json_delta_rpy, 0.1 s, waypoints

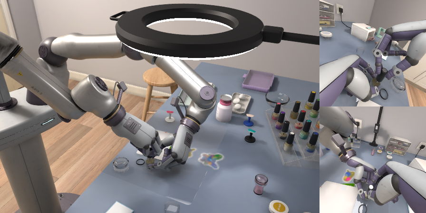R 562 188 80, -12 35 -93, 98 20 -5, 9, tips 16 39 136, 24 66 138, 5 62 137, -11 28 70. L 567 196 21, -55 -56 -61, -79 59 16, 1, tips 17 -32 136, 24 -68 137, 5 -31 78, -11 -28 70. Camera 1043 -270 641, -59 61 -53, 72 69 0

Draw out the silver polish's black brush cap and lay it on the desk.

{"right": {"position": {"x": -0.2, "y": 0.6, "z": -0.1}, "rotation": {"roll": 0.1, "pitch": -0.1, "yaw": -0.4}, "grip": 0.00, "thumb": {"thumb_x": 2.0, "thumb_y": 18.1, "thumb_z": -7.0}, "index": {"index_x": -1.0, "index_y": -13.0, "index_z": -5.0}, "middle": {"middle_x": 0.0, "middle_y": -8.0, "middle_z": -4.0}, "ring": {"ring_x": 0.1, "ring_y": -0.5, "ring_z": 0.6}}, "left": {"position": {"x": 0.1, "y": 0.5, "z": 0.0}, "rotation": {"roll": -0.1, "pitch": 0.1, "yaw": 0.6}, "grip": 0.00, "thumb": {"thumb_x": 5.4, "thumb_y": -28.6, "thumb_z": -10.9}, "index": {"index_x": -2.0, "index_y": 26.0, "index_z": -12.0}, "middle": {"middle_x": 0.0, "middle_y": 0.0, "middle_z": 0.7}, "ring": {"ring_x": 0.0, "ring_y": -0.1, "ring_z": -0.3}}}
